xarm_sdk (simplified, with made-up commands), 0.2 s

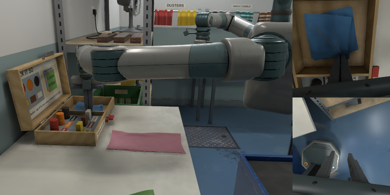R 390 -249 158, 0 0 -100, 0 -100 0, 40. L 719 239 26, 0 0 -100, -84 -55 0, 2. Base. Camera 40 1006 426, 44 -84 -31, -88 -47 1
right.set_servo_cartesian([389.6, -249.2, 157.7, -179.8, 0.1, 0.2])
right.set_gripper_position(268)
left.set_servo_cartesian([719.3, 238.6, 25.7, 180.0, 0.1, -56.6])
left.set_gripper_position(10)
base.move(0.0, 0.0, 0.0)

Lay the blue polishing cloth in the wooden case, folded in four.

right.set_servo_cartesian([389.1, -249.5, 157.7, -179.8, 0.0, 0.2])
left.set_servo_cartesian([718.8, 232.1, 29.7, 180.0, 0.1, -53.6])
left.set_gripper_position(16)
